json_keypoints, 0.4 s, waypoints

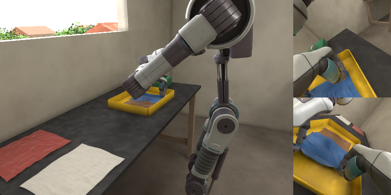R 547 -460 38, -1 1 -100, 20 98 1, 1, tips 21 47 153, 30 69 154, 6 69 154. L 353 -424 38, -1 0 -100, 20 98 0, 6, tips 21 -45 153, 30 -71 155, 6 -72 155. Base. Camera 22 1040 565, 28 -90 -35, -96 -29 -3
{"right": {"points": [547.3, -461.3, 158.2, 544.6, -470.9, 38.1, 548.8, -449.9, 38.2], "thumb": [21.4, 47.3, 152.9], "index": [29.8, 69.1, 154.1], "middle": [5.7, 69.0, 153.8]}, "left": {"points": [353.4, -424.3, 157.7, 355.1, -411.2, 37.7, 350.0, -437.1, 37.7], "thumb": [21.4, -44.6, 153.2], "index": [29.9, -71.2, 154.7], "middle": [6.2, -71.5, 154.7]}, "base": [0.0, 0.0, 0.000]}

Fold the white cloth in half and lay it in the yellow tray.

{"right": {"points": [547.3, -461.3, 158.2, 543.9, -474.6, 38.1, 549.6, -446.2, 38.3], "thumb": [21.8, 43.8, 153.4], "index": [29.9, 71.6, 154.2], "middle": [5.7, 72.2, 154.3]}, "left": {"points": [353.2, -424.1, 155.7, 355.8, -408.2, 35.7, 349.2, -440.0, 35.8], "thumb": [21.5, -41.7, 153.2], "index": [29.9, -74.1, 154.7], "middle": [6.1, -73.7, 154.6]}, "base": [0.1, 0.2, 0.000]}
